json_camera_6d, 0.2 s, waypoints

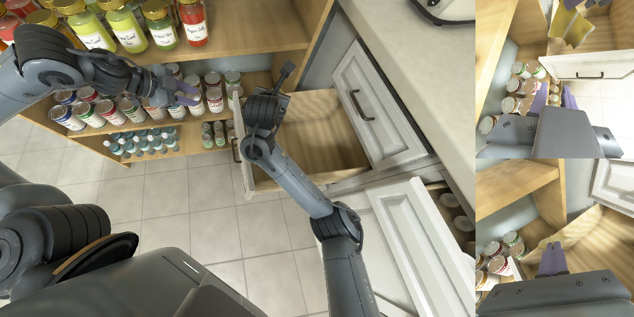R 120 -204 508, 33 -50 80, 91 38 -14, 3. L -140 -192 495, 64 -6 76, 7 100 1, 30. Base. Head 31 69. Camera 1184, 0 -36 -93
{"right": {"position": [0.120, -0.204, 0.508], "rotation": [0.232, -0.777, -0.586, 0.915, 0.379, -0.140], "gripper": 0.003}, "left": {"position": [-0.140, -0.192, 0.495], "rotation": [0.763, -0.049, -0.644, 0.074, 0.997, 0.012], "gripper": 0.030}, "base": [0.000, 0.000, 0.000], "head": [0.548, 1.201]}

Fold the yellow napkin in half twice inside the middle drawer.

{"right": {"position": [0.095, -0.209, 0.506], "rotation": [0.161, -0.780, -0.605, 0.958, 0.271, -0.094], "gripper": 0.000}, "left": {"position": [-0.141, -0.192, 0.495], "rotation": [0.754, -0.055, -0.654, 0.079, 0.997, 0.008], "gripper": 0.030}, "base": [0.000, 0.000, 0.000], "head": [0.547, 1.201]}
